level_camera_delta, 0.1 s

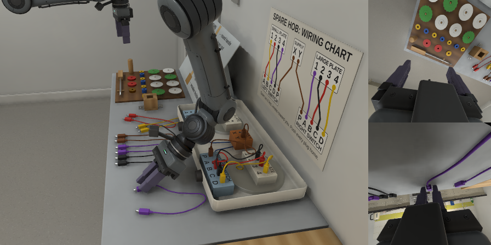R -101 568 584, -69 68 -26, 35 0 -94, 17. L -253 374 1256, 0 100 0, 40 0 -91, 94. Base. Camera 589, 1 54 84, 100 -1 0

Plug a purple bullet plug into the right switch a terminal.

R500500500500500500483 L500500500 B500500500
